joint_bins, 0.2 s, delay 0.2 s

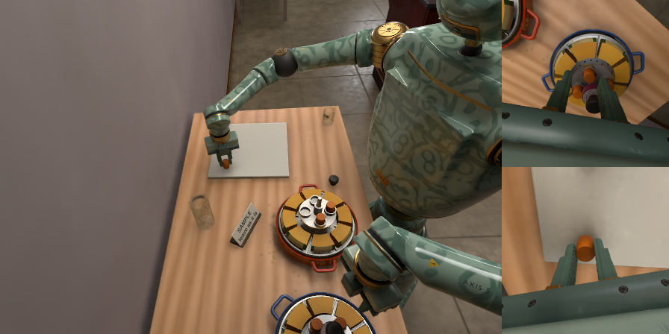R joints 77 37 -90 60 -123 88 91, 566 -320 47, 0 0 -100, -100 5 0, 24. L joints 119 60 -117 114 128 -96 80, 421 301 226, 0 0 -100, -3 100 0, 36. Torso joints 398. Base. Camera 648 454 867, -15 -65 -75, -95 30 -7

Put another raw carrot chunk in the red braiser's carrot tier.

135 135 127 162 122 138 149 49 128 128 128 128 128 128 128 83 128 128 128 128
